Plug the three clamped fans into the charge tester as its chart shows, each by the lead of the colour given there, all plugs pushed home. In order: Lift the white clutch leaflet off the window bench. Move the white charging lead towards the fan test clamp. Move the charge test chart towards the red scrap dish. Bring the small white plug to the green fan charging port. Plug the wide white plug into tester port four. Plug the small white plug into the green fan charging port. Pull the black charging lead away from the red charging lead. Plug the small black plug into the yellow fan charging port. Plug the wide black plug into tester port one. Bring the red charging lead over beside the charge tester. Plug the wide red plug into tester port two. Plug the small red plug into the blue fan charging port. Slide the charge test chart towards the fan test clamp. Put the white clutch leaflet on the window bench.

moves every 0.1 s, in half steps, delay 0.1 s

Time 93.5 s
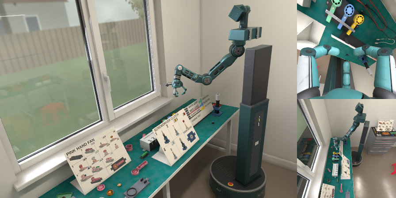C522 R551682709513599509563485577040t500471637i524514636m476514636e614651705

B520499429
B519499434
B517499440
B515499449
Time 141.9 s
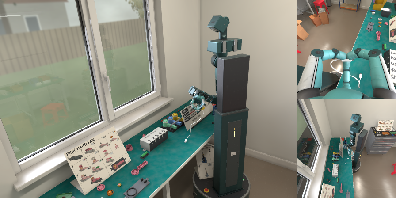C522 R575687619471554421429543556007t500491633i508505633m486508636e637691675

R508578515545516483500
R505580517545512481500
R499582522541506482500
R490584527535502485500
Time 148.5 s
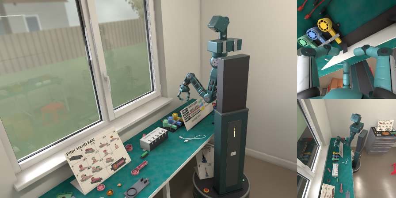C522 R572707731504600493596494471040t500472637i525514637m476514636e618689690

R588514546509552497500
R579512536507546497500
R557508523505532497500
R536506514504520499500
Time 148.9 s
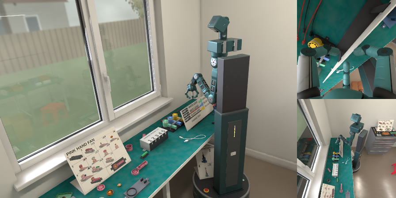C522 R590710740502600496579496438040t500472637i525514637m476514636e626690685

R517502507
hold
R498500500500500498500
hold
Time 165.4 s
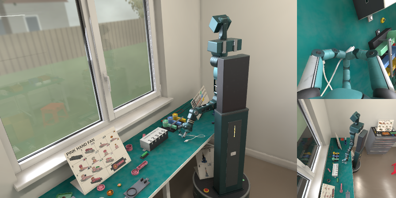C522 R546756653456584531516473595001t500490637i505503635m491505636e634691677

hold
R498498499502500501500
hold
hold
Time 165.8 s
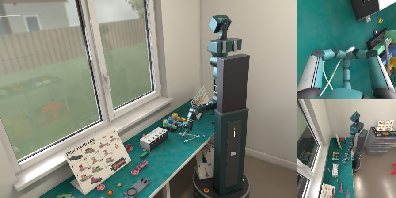C522 R546754653456584532516472595001t500490637i505503635m491505636e634691677

hold
R501498503499500502500
R502494507
R507486517499500504500
R511480531499502508500
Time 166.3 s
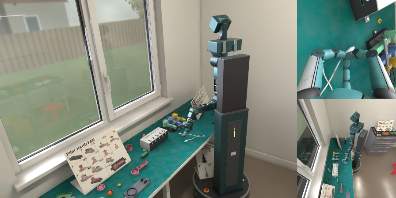C522 R546754653455584532517473595001t500490637i505503635m491505636e635691677

R512482546503504510500
R512490559506506506500
R507502561508508503500
R504514556508510501500
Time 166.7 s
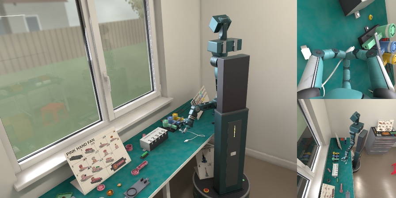C522 R548750663452580534520472594001t500490637i505503635m491505636e643690679

R502516543508508501500
R501514528506504500500
hold
hold
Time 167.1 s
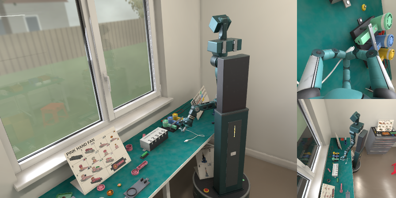C522 R549753672453579540525468591001t500490637i505503635m491505636e644690678

R500500500
hold
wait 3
R496500505500502500500
R492500510
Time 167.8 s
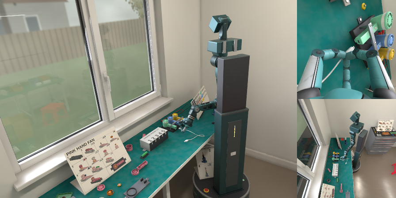C522 R549753673453578541526467591001t500490637i505503635m491505636e644690678

R490498511
R490500509
hold
R499500502
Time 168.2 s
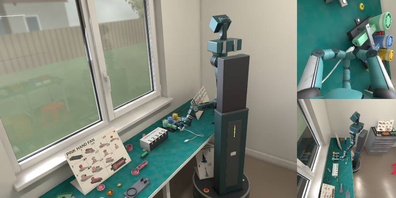C522 R547753675454578542526467591001t500490637i505503635m491505636e643690677

R500498500
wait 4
R497500501
R495500503
R493500502501500498500
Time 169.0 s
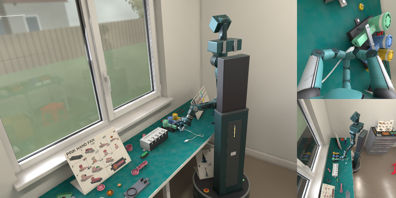C522 R547753676454578542526467591001t500490637i505503635m491505636e642690677

R490500503
R490500503
R492502504
R494502504
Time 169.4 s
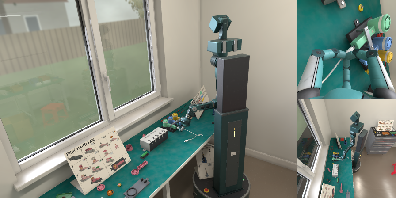C522 R545753676454579542526467591001t500490637i505503635m491505636e640691677

R497504503
R499504504
R498502506
R496500505
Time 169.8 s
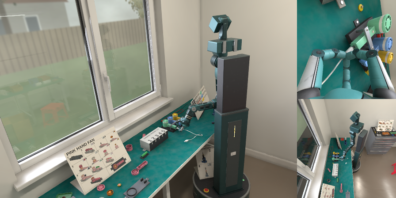C522 R544754677454579542526467591001t500490637i505503635m491505636e640691676

R494498506t500509493i491495492m513493490
R489498507t500511492i490494491m514492489
R486498510i488493490m515491488
R485498512t500512491i488493489m516491487
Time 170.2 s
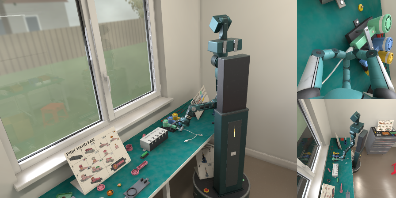C522 R544754677455579542526467591001t500490637i505503635m491505636e639691676

R480496514
R478498516
R475498519
R472498520
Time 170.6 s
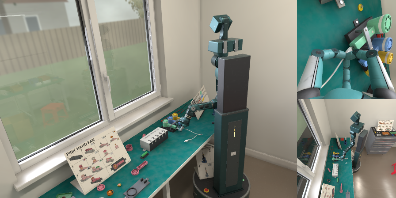C522 R544754678455579541525467591001t500490636i504503634m491505636e638691676

R470500521
R482504515
R489496509t500511492i489494490m515491488
R493494508t500512491i487493488m516491486
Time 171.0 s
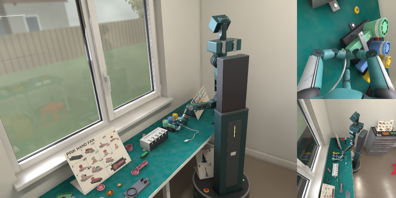C522 R540754681455579541526467591001t500490636i505503635m491505637e636691676

R490496509
R488498511
R485500512
R482500515
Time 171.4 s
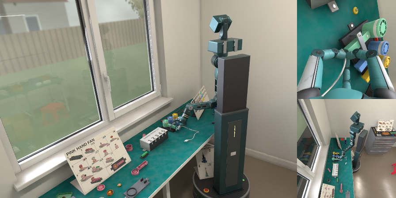C522 R539753682455579541526467591001t500490636i505503636m491505637e635691675

R479498518
R476500519
R477500518t500510495i491495492m514492490
R477500518t500507497i494496494m511494494
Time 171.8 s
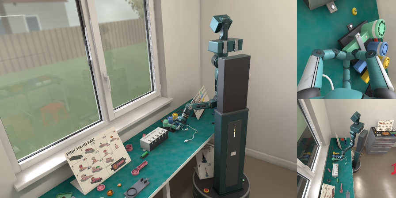C522 R538753682455579541526467591000t500491634i503501634m492505635e634691675

Rt500508496i493496493m511493493
Rt500500502i501500502m501500502
Rt500503502m503498502
Rt500503502
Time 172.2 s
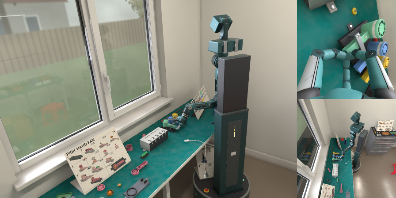C522 R538753682455579541526467591000t500491634i503501634m492505635e633691675

R477502518t500503501i502501502
Rt500504501
R494504504498500499500t500503500
Rt500498500i503502501
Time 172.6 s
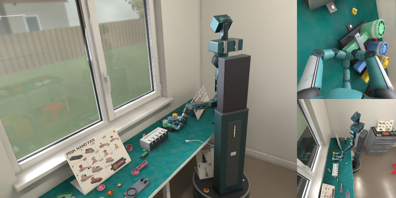C522 R539752682455579541526467591000t500490636i502501635m491505637e633691675

hold
Rt500503497i497498496m505497495
Rt500509494i491495492m511494491
Rt500511493i489493489m514492488
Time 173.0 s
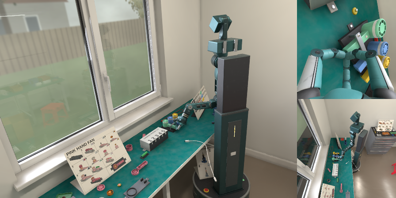C522 R539753682455579541526468591000t500489636i503502635m491505636e634691675

Rt500506497i494496495m509495494
Rt500501500i499499499m503498499
Rt500500501i501500500m502499500
hold
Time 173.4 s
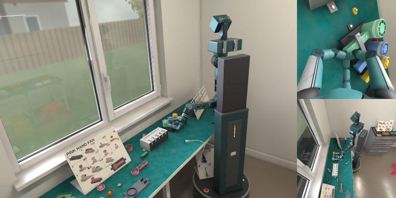C522 R539753682455580541526468591000t500490635i503502635m491505635e634691675

Rm501499500
Rt500500499
hold
Rm502499499
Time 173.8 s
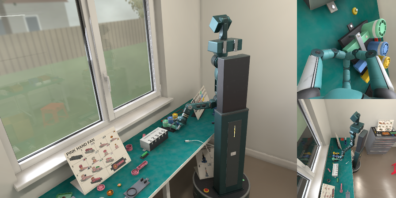C522 R539753682455580541526468591001t500489635i503502634m491505635e634691675

Rt500501500
hold
Rm502499500
hold
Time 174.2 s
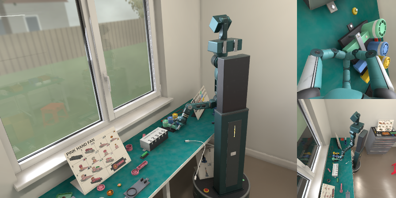C522 R539753682455580541526468591001t500488635i503502634m490506635e634691675

hold
hold
hold
hold
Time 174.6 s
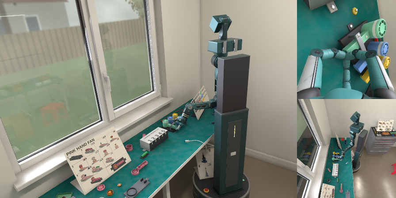C522 R539753682455580541526468591001t500488635i503502634m490506635e634691675

Ri501501501
hold
hold
Rm501499500
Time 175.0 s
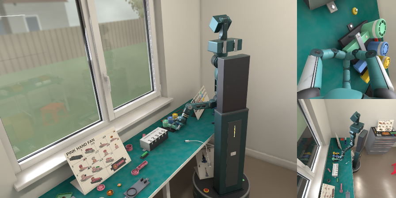C522 R539753682455580541526468591001t500488635i503502634m490506635e634691675

hold
hold
hold
hold
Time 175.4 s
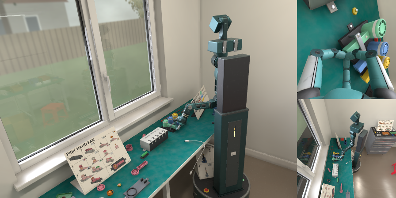C522 R539753682455580541526468591001t500488635i503502634m490506635e634691675

hold
hold
hold
hold
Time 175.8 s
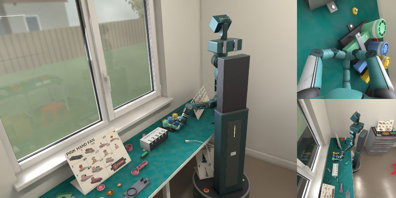C522 R539753682455580541526468591001t500488635i503502634m490506635e634691675

hold
hold
hold
hold
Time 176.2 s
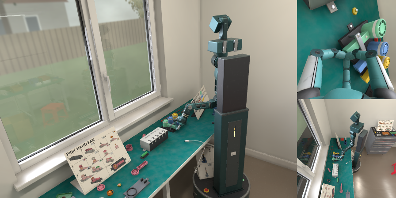C522 R539753682455580541526468591001t500488635i503502634m490506635e634691675

hold
hold
hold
hold
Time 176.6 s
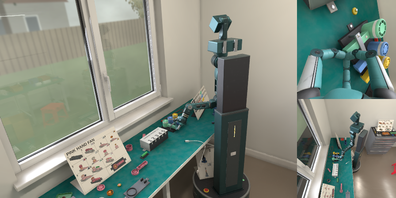C522 R539753682455580541526468591001t500488635i503502634m490506635e634691675

hold
hold
hold
hold
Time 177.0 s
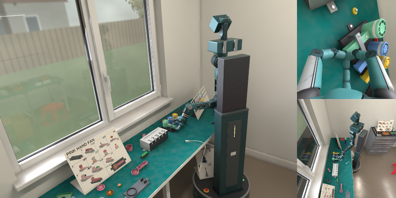C522 R539753682455580541526468591001t500488635i503502634m490506635e634691675

hold
hold
hold
hold
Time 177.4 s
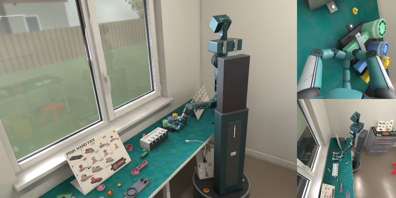C522 R539753682455580541526468591001t500488635i503502634m490506635e634691675

hold
hold
hold
hold
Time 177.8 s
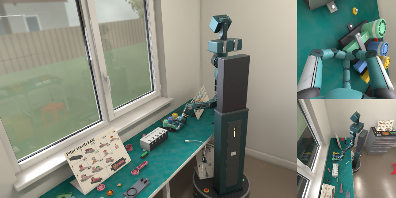C522 R539753682455580541526468591001t500488635i503502634m490506635e634691675

hold
hold
hold
hold
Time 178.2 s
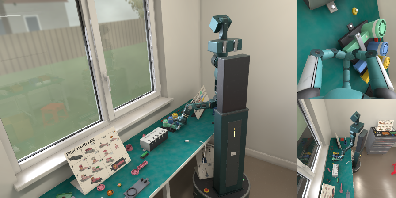C522 R539753682455580541526468591001t500488635i503502634m490506635e634691675

hold
hold
hold
hold
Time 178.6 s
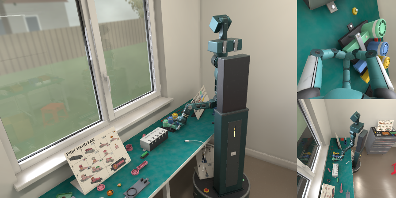C522 R539753682455580541526468591001t500488635i503502634m490506635e634691675

hold
hold
hold
hold
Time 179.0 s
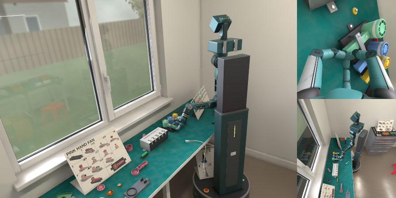C522 R539753682455580541526468591001t500488635i503502634m490506635e634691675

hold
hold
hold
hold
hold
